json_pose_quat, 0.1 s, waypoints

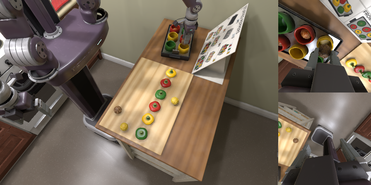R 158 -360 316, 0 -1 -100, -74 -67 0, 94. L 494 461 125, -1 0 -100, 48 -88 0, 37. Base. Camera 628 -365 846, -27 42 -86, 89 45 -6
{"right": {"position": [0.158, -0.360, 0.316], "rotation": [0.002, 0.914, -0.406, 0.004], "gripper": 0.094}, "left": {"position": [0.494, 0.461, 0.125], "rotation": [0.001, 0.969, 0.247, -0.004], "gripper": 0.037}, "base": [0.000, 0.000, 0.000]}

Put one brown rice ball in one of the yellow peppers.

{"right": {"rotation": [0.000, 0.916, -0.402, 0.003]}, "left": {"position": [0.494, 0.461, 0.113], "gripper": 0.034}, "base": [0.000, -0.001, 0.000]}
